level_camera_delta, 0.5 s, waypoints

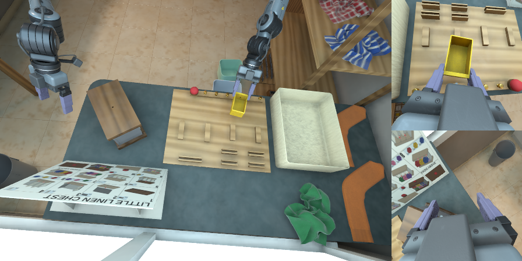R -439 577 327, -23 88 -42, -87 0 49, 94. L 254 695 463, -16 77 -62, -97 1 26, 57. Base. Camera 796, 6 92 38, 100 -7 0

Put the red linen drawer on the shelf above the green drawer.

R500500500 L303488499500549501498 B500500500
